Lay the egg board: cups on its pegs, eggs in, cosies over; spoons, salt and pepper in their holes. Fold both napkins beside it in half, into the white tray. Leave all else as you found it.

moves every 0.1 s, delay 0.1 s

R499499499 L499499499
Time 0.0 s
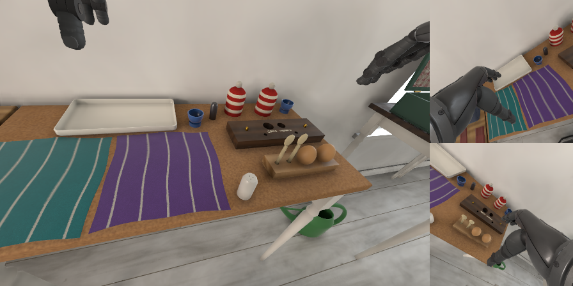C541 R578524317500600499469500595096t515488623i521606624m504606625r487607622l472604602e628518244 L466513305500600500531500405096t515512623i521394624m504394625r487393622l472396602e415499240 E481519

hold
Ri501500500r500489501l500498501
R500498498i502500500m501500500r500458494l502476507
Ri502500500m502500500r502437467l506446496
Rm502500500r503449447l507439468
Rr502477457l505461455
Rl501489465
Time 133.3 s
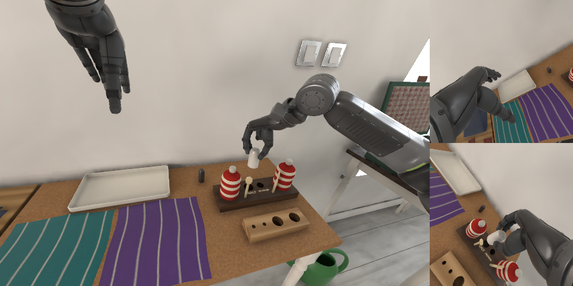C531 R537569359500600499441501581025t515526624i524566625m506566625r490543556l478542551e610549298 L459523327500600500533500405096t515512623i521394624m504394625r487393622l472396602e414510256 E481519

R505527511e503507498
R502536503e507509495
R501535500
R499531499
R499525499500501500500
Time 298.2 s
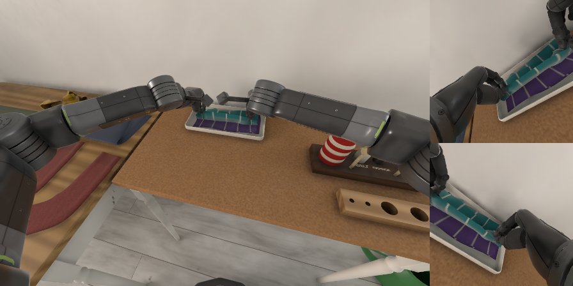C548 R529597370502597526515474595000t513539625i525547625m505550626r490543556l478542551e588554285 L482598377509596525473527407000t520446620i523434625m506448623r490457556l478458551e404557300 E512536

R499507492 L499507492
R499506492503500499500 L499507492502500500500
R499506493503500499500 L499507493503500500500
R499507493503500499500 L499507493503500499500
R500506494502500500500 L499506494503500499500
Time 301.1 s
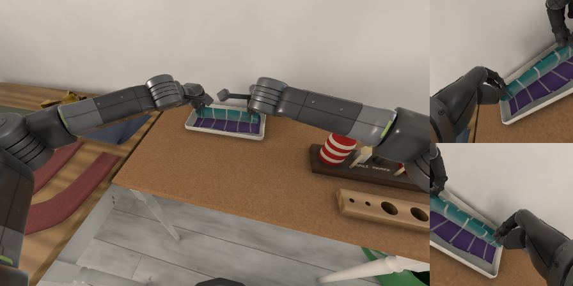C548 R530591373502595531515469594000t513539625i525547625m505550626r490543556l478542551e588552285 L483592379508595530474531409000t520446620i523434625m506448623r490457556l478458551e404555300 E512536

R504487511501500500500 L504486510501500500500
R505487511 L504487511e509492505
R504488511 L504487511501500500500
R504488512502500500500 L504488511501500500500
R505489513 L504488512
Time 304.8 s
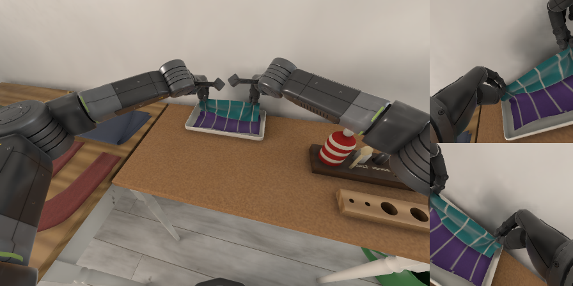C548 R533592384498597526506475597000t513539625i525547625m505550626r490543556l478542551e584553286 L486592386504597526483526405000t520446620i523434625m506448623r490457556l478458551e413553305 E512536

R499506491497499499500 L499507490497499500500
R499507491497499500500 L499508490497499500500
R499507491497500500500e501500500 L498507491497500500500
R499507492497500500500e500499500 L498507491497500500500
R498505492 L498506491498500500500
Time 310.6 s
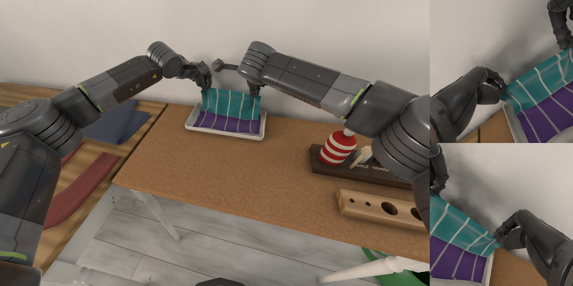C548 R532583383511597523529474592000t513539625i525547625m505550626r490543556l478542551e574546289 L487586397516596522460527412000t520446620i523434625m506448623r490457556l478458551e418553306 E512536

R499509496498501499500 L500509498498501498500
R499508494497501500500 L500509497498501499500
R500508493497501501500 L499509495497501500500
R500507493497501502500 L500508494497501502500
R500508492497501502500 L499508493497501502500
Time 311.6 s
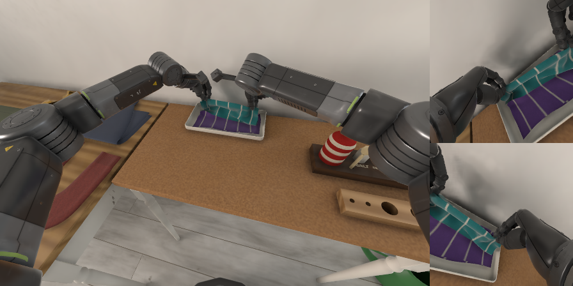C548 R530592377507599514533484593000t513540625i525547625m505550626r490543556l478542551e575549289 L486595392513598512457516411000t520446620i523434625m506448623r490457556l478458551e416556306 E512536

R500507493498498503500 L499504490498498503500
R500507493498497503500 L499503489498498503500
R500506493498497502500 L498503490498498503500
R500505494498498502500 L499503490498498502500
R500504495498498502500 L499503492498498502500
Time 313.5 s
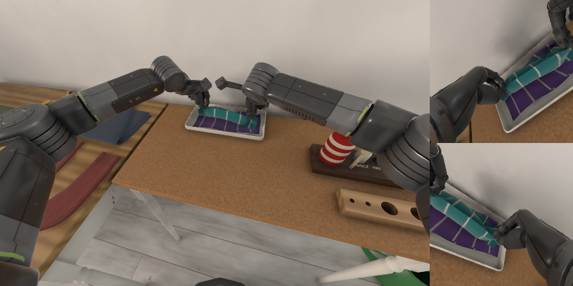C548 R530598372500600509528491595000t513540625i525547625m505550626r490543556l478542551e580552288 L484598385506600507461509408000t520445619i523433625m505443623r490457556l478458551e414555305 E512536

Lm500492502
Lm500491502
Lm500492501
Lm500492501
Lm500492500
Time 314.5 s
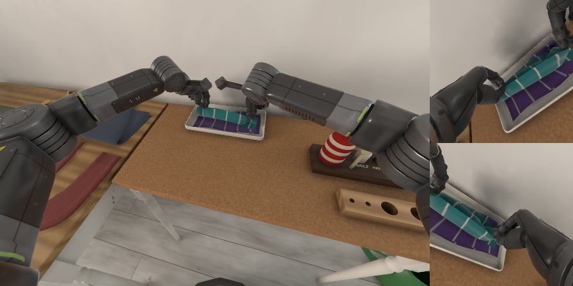C548 R530598372500600509528491595000t513540625i525547625m505550626r490543556l478542551e580552288 L484598385506600507461509408004t518444619i523433625m504417626r490457556l478458551e414555305 E512536

R501499497 L500499497
R500499497501499500500 L500499496501499500500m500496499
R500500496501499500500 L499499495
R500500495 L499499493501498500500
R500501493501498500500 L499500492
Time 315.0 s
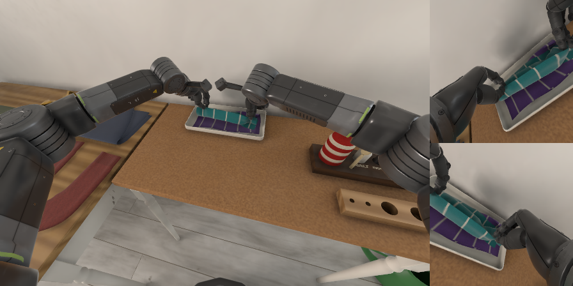C548 R529598371500600510527491596000t513540625i525547625m505550626r490543556l478542551e581553287 L484598384506599508462510408007t518443619i524433625m504409625r490457556l478458551e412555304 E512536

R500501493 L498500491501498501500
R499502493501497501500 L498501490501498501500
R500502493501498501500 L498501490501498500500
R500502494502498500500 L498501490501498500500
R500501494502498499500 L498501491502498500500e494498497
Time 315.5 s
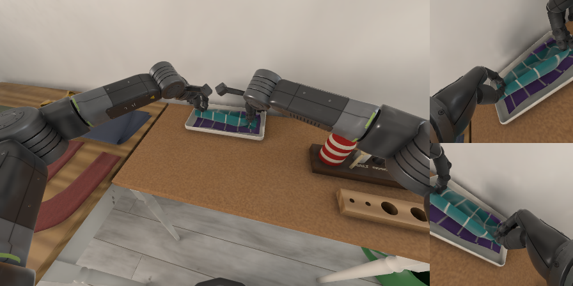C548 R529599369499599511524489597000t513540625i525547625m505550626r490543556l478542551e584554286 L483599380506599510465511407007t518443619i524433625m504409625r490457556l478458551e409555303 E512536

R499502494 L499502491502498500500
R500501495501498500500 L499501492501498499500
R500502496501498500500 L499502493501498500500
R501501497 L499501494501498500500
R500500497501499500500 L500501495
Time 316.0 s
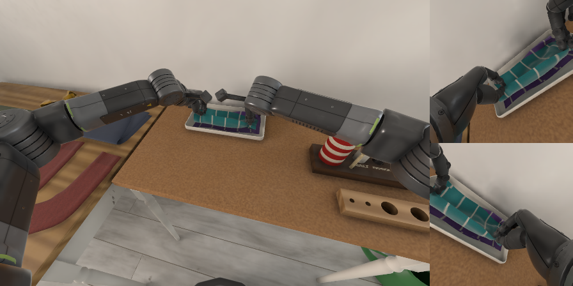C548 R528601367500599514520487597000t513540625i525547625m505550626r490543556l478542551e586555286 L482601376506599512468514406007t518443619i524433625m504409625r490457556l478458551e406555301 E512536

R501499498
L500499498
R501499499
hold
hold
hold
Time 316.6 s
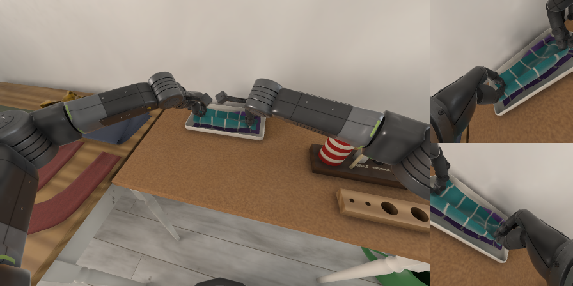C548 R528601367500599514520486597000t513540625i525547625m505550626r490543556l478542551e586555286 L482601375506599513469514406007t518443619i524433625m504409625r490457556l478458551e406555301 E512536

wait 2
R501499498499500500500
R500498497 L500498499499501500500
R500498497498501500500e497496501 L500499500498501500500
R500498496497502500500 L501498500497502500500
R500498496496503501500 L501499500496502500500
R500499496496503501500 L501498500496503501500
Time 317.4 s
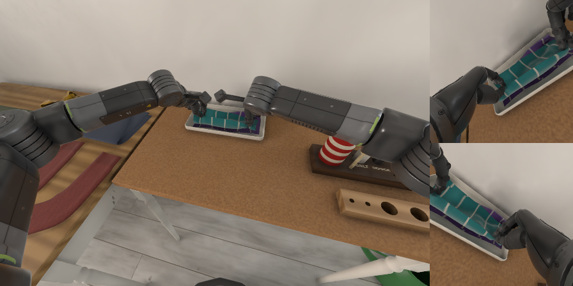C548 R528601366500599510522490597000t513540625i525547625m505550626r490543556l478542551e585554286 L482601376506599508467510406007t518443619i524433625m504409625r490457556l478458551e407555302 E512536

R500498496496502500500 L500499500496503501500
R500498496496502500500 L501498499497502501500
R500498496497502500500 L500499499497501500500
R501498497498501501500 L500498499498501500500
R501498498
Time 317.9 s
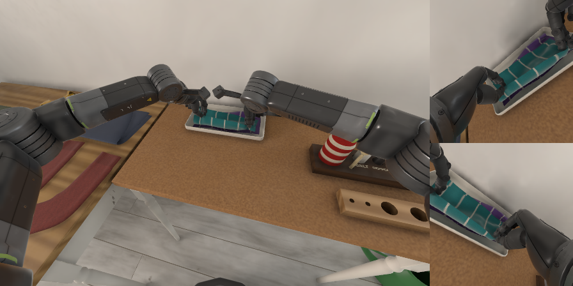C548 R527601364500600504526496597000t513540625i525547625m505550626r490543556l478542551e583553287 L482601376506600502463504407007t517443618i524433625m504409625r490457556l478458551e408554302 E512536

hold
L501499499
hold
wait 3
Rt505531486i494488494m499484491 Lt499508502i500498500m502518501r500502507l501502506
Rt504521491i496495497m500492494r500499502l500499501 Lt497543505i500496500m502521500
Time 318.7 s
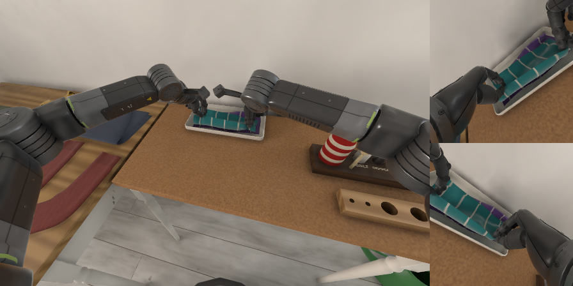C548 R527601364499600504526496597000t513540625i525547625m506550627r490543556l478542551e583553287 L482602376505600502463504407006t517443618i524433625m505413625r490458557l478459552e408554302 E512536

Rt502500497i500509500m501508498r500499504l501497503 Lt497549505i500496500
Rt502485499i500516500m500519500r500499506l501498507 Lt498531503
R500499499500500500500t502482500i500517500m500518499r500499504 Lt500503500i500499500m500502500r500500502l500500502
Rt500483501i500516500m500513500l500500504 Lt500491500i500501500r500500502
Rt500494501i499509501m500504500r500500502 Lr500500502l500500502
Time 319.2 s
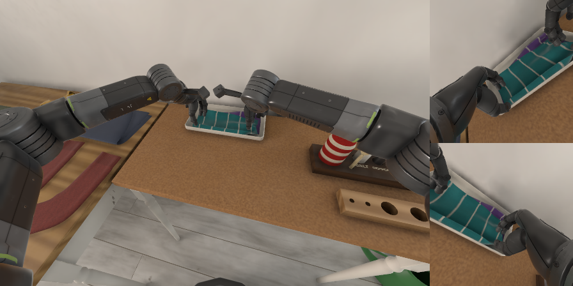C548 R527601364499600504526497597028t515525624i524566625m506570625r490541562l479539558e583553287 L482602376505600502463504407036t515480624i524429625m506430625r490459564l479461558e408554302 E512536

Rr500500502l500500502 Lt500496500
Lr500501501
Ri500499500r500500502 Lr500501501
hold
hold
Rr500499501
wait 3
R501497498 L500497499
R501495498 L500494498
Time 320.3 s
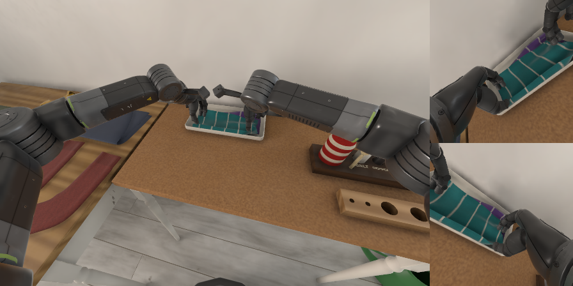C548 R527601364499600504526497597031t515524625i524570626m506570626r490540566l479539560e583553287 L482601376505600502463504407031t515476624i524430625m506430625r490460566l479461559e408554302 E512536

R501492498 L500491498
R501490498501500500500 L500489498
R501487498 L500487498501499500500
R501486498 L500485497
R500485498501499500500 L500484496
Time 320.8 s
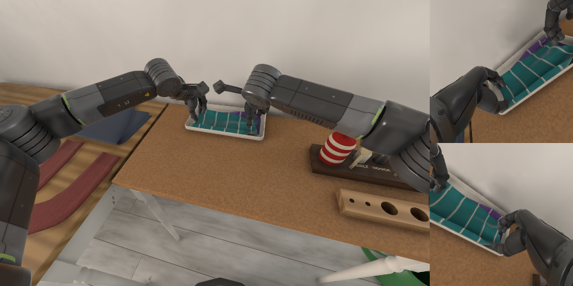C548 R528596364499600505526496597031t515524625i524570626m506570626r490540566l479539560e584551286 L482596375506600503464505407031t515476624i524430625m506430625r490460566l479461559e408552302 E512536

R500485498 L500484496501500500500
R500484498501499500500 L500484497502499500500
R501485498501499500500 L500485497
R501487499502499500500e502492499 L501486497501499501500
R501489499501499501500 L501488497501499501500
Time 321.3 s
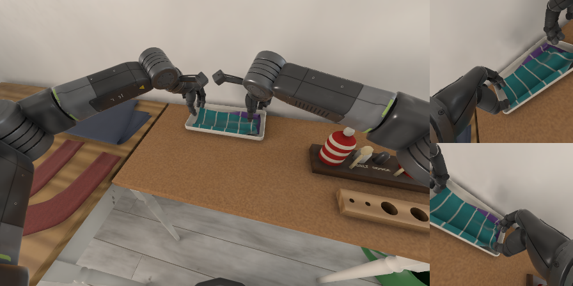C548 R527589363499600507524494597031t515524625i524570626m506570626r490540566l479539560e584548286 L481589374505600505465507407031t515476624i524430625m506430625r490460566l479461559e407550302 E512536

R501491499501499501500 L501491497
R501493499 L500493498
hold
hold
hold
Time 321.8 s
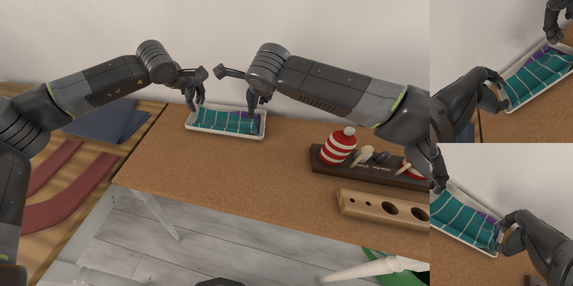C548 R527586363498600507523493597031t515524625i524570626m506570626r490540566l479539560e585546286 L481587373505600506466507406031t515476624i524430625m506430625r490460566l479461559e407548301 E512536

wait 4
R501495497t500495500i500505500m500504500 L500495497t500506500i500494500m500494500
R502491495t500490500i500510500m500510500 L498491496t500512500i500488500m500488500
R503485493t500485500i500515500m500515500 L497485495t500516500i500484500m500484500
R503482492t500483500i500517500m500517500 L495482494t500518500i500483500m500483500
R504477490t500482500i500518500m500517500 L493479492t500518500i500483500m500483500
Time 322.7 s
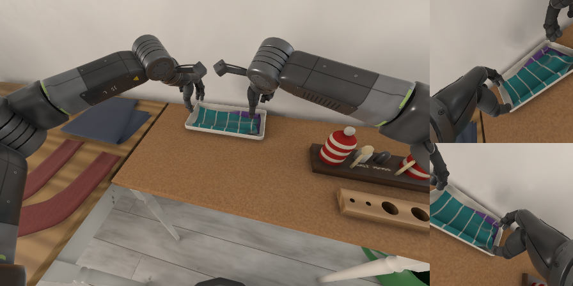C548 R528582361498600508523493597061t515509625i524585626m507585626r490540566l479539560e586544285 L480582372505600506465507406064t515492624i524413626m506414625r490460566l479461559e405546300 E512536

R505474487t500483499i500517499m500517499 L491476490t500517500i500483500m500482500
R507471484t500484498m500516499 L489473488t500514499m500486500
R508470482i500506499e510484492 L487473486i500494499
R510472480i500505499 L485474484i500497499
R510472479 L484475483
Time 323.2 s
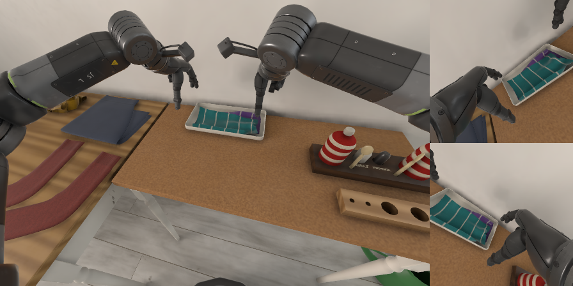C548 R531568354498600508523493597096t515488623i524604625m507606625r490540566l479539560e591537282 L474570366505600506466507406096t515512623i524396625m506394626r490460566l479461559e400542296 E512536

R511474478 L483477482
R511474478 L483477482
R511475477 L482477482
R511474477 L482478482
R511475478 L483479482
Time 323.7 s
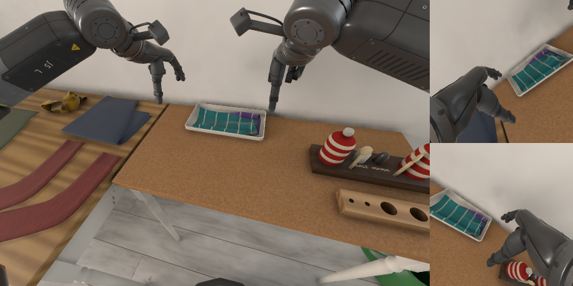C548 R537556344498600508523493597096t515487623i524606624m507607625r490540566l479539560e598532277 L465560358505600506466507406096t515512623i524395624m506394626r490460566l479461559e392540290 E512536

R510476480e510487489 L485480483
R509480483 L487483486
R508483485 L489485488
R506487489 L492489491
R504491492 L495492493
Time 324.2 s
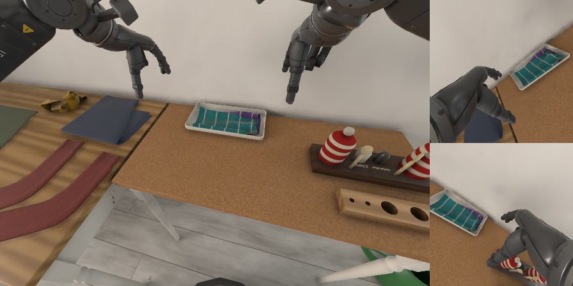C548 R541547336498600508523493597096t515487623i524606624m507607625r490540566l479539560e602527272 L458552352505600506466507406096t515512623i524395624m506394626r490460566l479461559e388538285 E512536

R503495495 L498495496
Le499495498
hold
hold
hold
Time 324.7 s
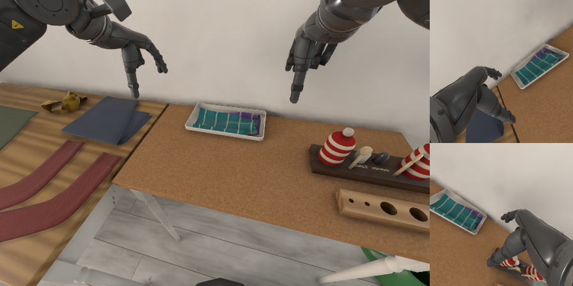C548 R541546335498600507523493597096t515487623i524606624m507607625r490540566l479539560e602527272 L458551351505600506466507406096t515512623i524395624m506394626r490460566l479461559e387537285 E512536

hold
hold
hold
hold
hold
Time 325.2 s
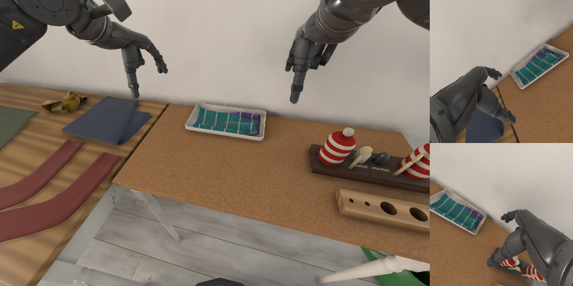C548 R541546335498600507523493597096t515487623i524606624m507607625r490540566l479539560e602527272 L458551351505600506466507406096t515512623i524395624m506394626r490460566l479461559e387537285 E512536

hold
hold
hold
hold
hold
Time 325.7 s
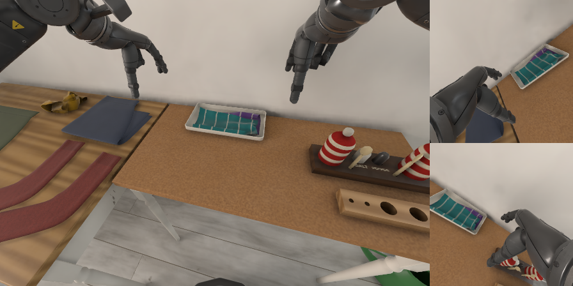C548 R541546335498600507523493597096t515487623i524606624m507607625r490540566l479539560e602527272 L458551351505600506466507406096t515512623i524395624m506394626r490460566l479461559e387537285 E512536

done
